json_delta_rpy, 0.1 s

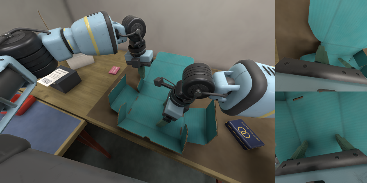R 447 -40 17, 5 23 -97, 98 -19 0, 93. L 602 79 75, 3 -18 -98, -18 -97 18, 0. Base. Head 13 48. Camera 218 17 393, 65 15 -75, 22 -98 0

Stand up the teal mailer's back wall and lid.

{"left": {"position": {"x": -9.2, "y": 1.0, "z": 4.1}, "rotation": {"roll": -0.5, "pitch": -2.3, "yaw": 0.6}}}
